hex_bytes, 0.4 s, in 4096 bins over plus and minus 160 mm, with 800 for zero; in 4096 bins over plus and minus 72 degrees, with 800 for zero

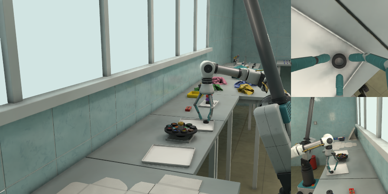R 342 506 1748, 0 100 0, 98 0 -20, 43, tips 0 -28 199, 24 14 200, -24 14 200. Base. Camera 1361, 0 21 98, 100 2 0

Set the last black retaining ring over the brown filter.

7F37FD890800800800C18800800800800800800800800800800800800
